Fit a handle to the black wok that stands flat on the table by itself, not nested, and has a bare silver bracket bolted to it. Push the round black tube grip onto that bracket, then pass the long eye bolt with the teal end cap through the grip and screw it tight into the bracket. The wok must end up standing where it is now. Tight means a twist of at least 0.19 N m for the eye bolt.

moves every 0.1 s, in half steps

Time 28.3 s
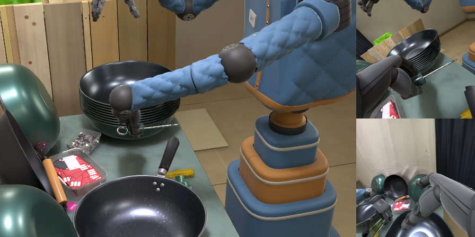C531 R454653669515564425406486468096t517487622i529606624m506607625r482607621e509678757 L471715605513597518527514405026t517476623i525433625m506434624r486457556e538643564

R502460500e502454501 L504460501e501474518
R502458500e503454503 L502458501e501474518
R502464500e505456503 L502466501e500478523
R502478500e509466504 L502480500e498488525
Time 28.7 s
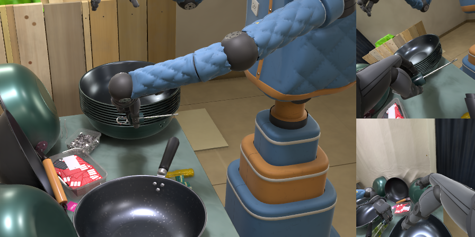C531 R454644669515564425406485468096t517487622i529606623m506607625r482607621e510668758 L471707605513597518527514405026t517476623i525433625m506434624r486457556e538637568

R500494502 Le498500517
hold
R502498500
hold
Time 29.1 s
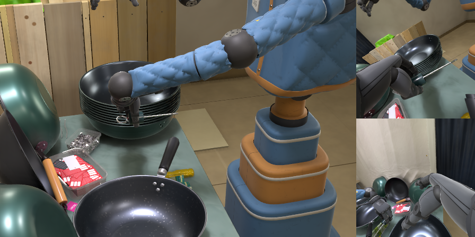C531 R454644669515564425406486468096t517487622i529606623m506607625r482607621e511667758 L471707605513597518527514405026t517476623i525433625m506434624r486457556e538637569

hold
L515488509495508505500
L527482518491518513500
L535478522488524518500
